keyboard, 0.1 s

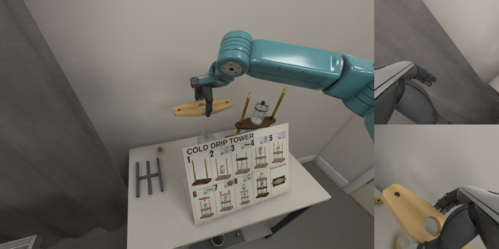R 56 301 431, 0 100 0, -25 0 97, 66, tips 15 6 125, 23 88 126, 6 88 125. L -398 -31 205, 0 100 0, 26 0 -97, 96, tips 15 12 123, 21 -106 124, 4 -106 125. Base. Head -15 42. Camera 652, 0 67 74, 100 0 0

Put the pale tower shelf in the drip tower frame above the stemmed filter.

R> d21 r4 w10 x15
